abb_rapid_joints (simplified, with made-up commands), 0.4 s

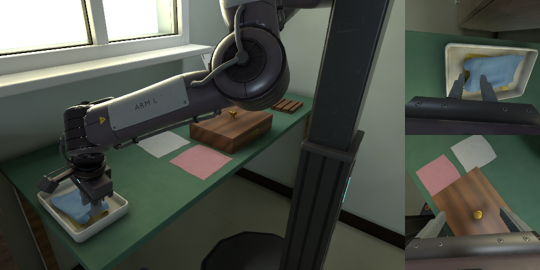R joints 11 80 -69 130 -17 -26 48, 274 -181 184, 27 38 -88, 82 -57 0, 110. L joints -28 23 22 88 -44 -39 116, 313 431 44, 29 -2 -96, 95 -7 29, 31. Torso joints 889. Base. Camera -196 668 482, 53 -72 -45, -81 -59 0
T_ROB_R: MoveAbsJ [11.2,80.2,-69.1,130.0,-16.8,-25.9,48.4], v10, fine, tool0;
T_ROB_R: g_MoveTo 110.0;
T_ROB_L: MoveAbsJ [-27.9,22.6,22.5,87.9,-43.8,-38.8,115.6], v10, fine, tool0;
T_ROB_L: g_MoveTo 30.5;
Set_torso [889.2];
Set_base [0.0,0.0,0.0];

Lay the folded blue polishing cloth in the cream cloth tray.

T_ROB_R: MoveAbsJ [11.2,80.2,-69.0,129.9,-16.8,-25.8,48.4], v10, fine, tool0;
T_ROB_L: MoveAbsJ [-23.2,23.8,23.9,91.0,-59.8,-51.5,126.4], v80, fine, tool0;
T_ROB_L: g_MoveTo 35.5;
Set_base [-0.1,0.0,0.0];
